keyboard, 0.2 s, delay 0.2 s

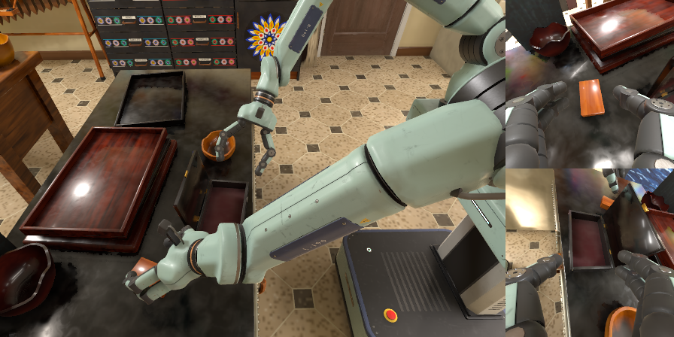R -40 579 616, -36 68 -64, -93 -27 25, 96, tips 0 -60 177, 15 59 178, -15 59 178. L -213 577 304, -68 66 30, 44 5 89, 79, tips 0 53 177, 15 -49 178, -15 -49 178. Camera 686, -1 70 71, 100 1 0

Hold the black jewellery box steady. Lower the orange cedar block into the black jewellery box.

R> x1
